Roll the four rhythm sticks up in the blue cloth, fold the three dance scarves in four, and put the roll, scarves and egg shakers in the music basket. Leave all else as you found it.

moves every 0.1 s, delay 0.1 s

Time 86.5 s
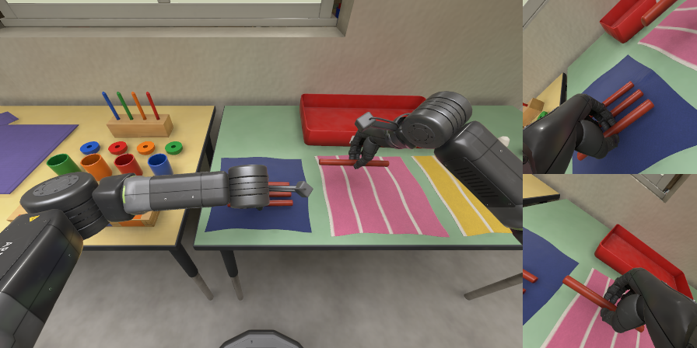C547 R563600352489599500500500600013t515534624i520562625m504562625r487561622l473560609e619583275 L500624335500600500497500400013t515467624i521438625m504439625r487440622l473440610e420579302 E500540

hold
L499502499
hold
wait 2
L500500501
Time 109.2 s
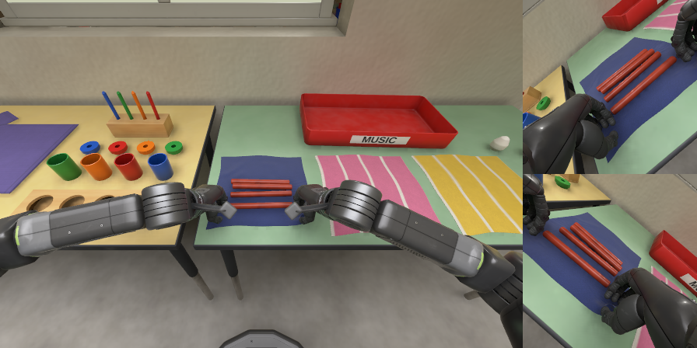C547 R528627327490599499481499598011t516538621i521563623m504566623r488566622l472568609e609599274 L473627327510599499484500401007t516458620i521439623m504434623r487434622l472432609e388582280 E500540

R500501500500500500500t500506498m500496500r500497500l500497500 L500501500500500500500
Rt500503500i500496499m500496500r500497500l500496500 Lm500496503r500496500
Rt500503500r500497500l500496500 L500501500r500498500
Rt500504499i499495499m500497500r500496500l500496500 Lt499505500m500496502
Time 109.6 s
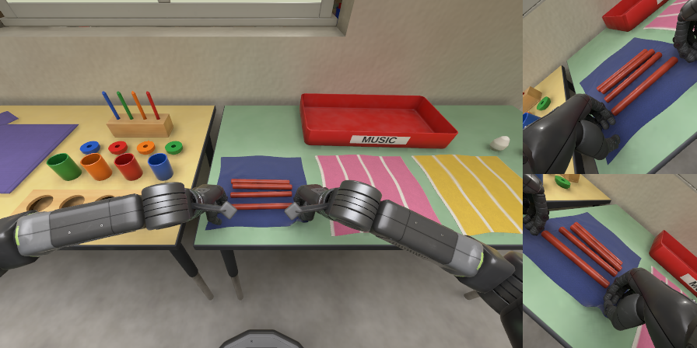C547 R528627327490600499481499598000t517547618i521558623m504561623r488563621l472565609e609599275 L473627327510599499484501401019t516469624i521434625m504435624r487433621l472431609e388582280 E500540

Rt500505499i499494499m500497500l500497500 Lt499504500m500495502
Rt500502500i500496499m500498500r500497500l500497500 Lt499504500r500501500
Rt500498502i500497500m500499501r500497500 Lt500501500
Rt499496502i500498500m500500501r500497500l500498500 Lt500499500m499495502
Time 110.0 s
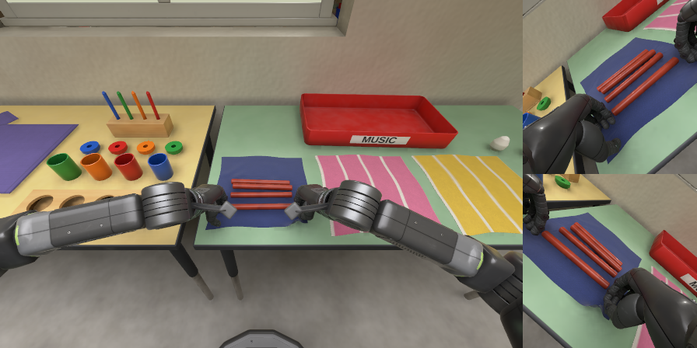C547 R528627327490599499481499598000t516548619i520557624m504558623r488559621l472560609e609599275 L473627327510599499484501401025t515474624i521434625m504434625r487432621l472431609e388582280 E500540

Rt499493503i500500501m500501502l500498500 Lt500499500m500498501r500502500l500502500
R500501499t499494502r500498500l500498500 Lt501494499i500503499m500501500r500506500l500506500
Rt499494502r500498500 L500503500t501489497i500506498m500503499r500506500
Rl500498500 L500504499t501487497i500507498m500503499
